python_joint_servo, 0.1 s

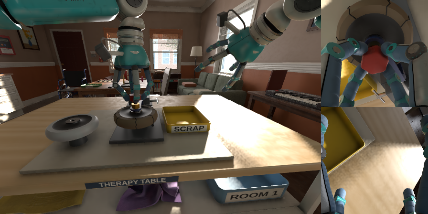R joints 43 51 -22 121 -137 79 -53, 548 -241 215, 77 23 -60, 28 -96 0, 126, tips 0 -73 123, 72 0 123, 0 72 123, -72 0 123. L joints 85 18 -59 69 -99 101 167, 500 18 144, -2 0 -100, -21 98 0, 27, tips 0 20 123, 20 0 122, 0 -21 123, -20 0 122. Torso joints 460. Camera 169 -12 234, 93 -12 -35, -13 -99 0
right.servo_j([0.743, 0.895, -0.380, 2.117, -2.390, 1.387, -0.921])
right.gripper.move(0.126)
right.move_thumb(0.000, -0.073, 0.123)
right.move_index(0.072, 0.000, 0.123)
right.move_middle(0.000, 0.072, 0.123)
right.move_ring(-0.072, 0.000, 0.123)
left.servo_j([1.480, 0.320, -1.031, 1.208, -1.736, 1.761, 2.923])
left.gripper.move(0.027)
left.move_thumb(0.000, 0.020, 0.123)
left.move_index(0.020, 0.000, 0.122)
left.move_middle(0.000, -0.021, 0.123)
left.move_ring(-0.020, 0.000, 0.122)
torso.move(0.460)

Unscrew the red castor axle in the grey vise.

right.servo_j([0.743, 0.895, -0.380, 2.115, -2.390, 1.386, -0.922])
left.servo_j([1.485, 0.322, -1.038, 1.203, -1.724, 1.752, 2.736])
left.gripper.move(0.014)
